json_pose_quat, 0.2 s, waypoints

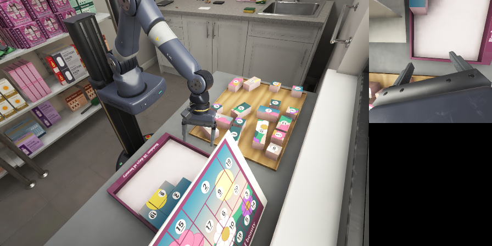R 566 -143 87, 9 -31 -95, -96 -29 0, 94. Base. Camera 843 -542 653, -46 55 -69, 82 56 -10
{"arm": {"position": [0.566, -0.143, 0.087], "rotation": [0.099, 0.793, -0.586, 0.130], "gripper": 0.094}, "base": [0.000, 0.000, 0.000]}

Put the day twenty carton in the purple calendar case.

{"arm": {"position": [0.567, -0.079, 0.088], "rotation": [0.075, 0.828, -0.543, 0.116]}}
